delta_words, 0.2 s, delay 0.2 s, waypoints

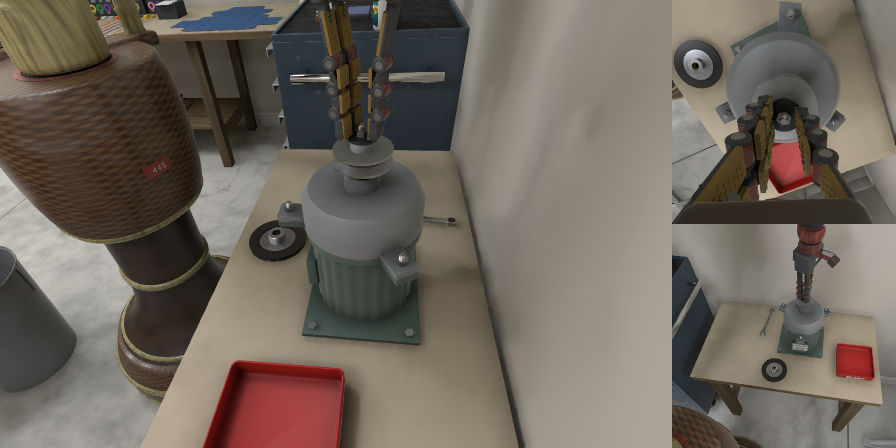R 18 178 378, 0 100 0, 86 0 -50, 20. Camera 1191, -4 66 75, 100 6 0

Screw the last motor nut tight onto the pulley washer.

R right 0 ccw 40 close 13
